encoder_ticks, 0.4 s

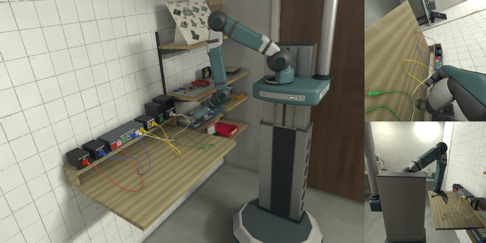R joints 64 48 139 -57 -46, 234 -389 968, -24 -49 -84, 87 -49 3, 15, tips 15 25 124, 16 68 125, 6 43 74. Torso joints 822. Base. Camera 1315 436 1589, -69 -60 -40, -61 78 -11
2777,2598,3629,1400,1526,15,15,25,124,16,68,125,6,43,74,822,0,0,2048

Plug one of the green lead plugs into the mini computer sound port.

2777,2775,3580,1275,1538,15,15,25,124,15,68,125,6,43,75,822,0,0,2048
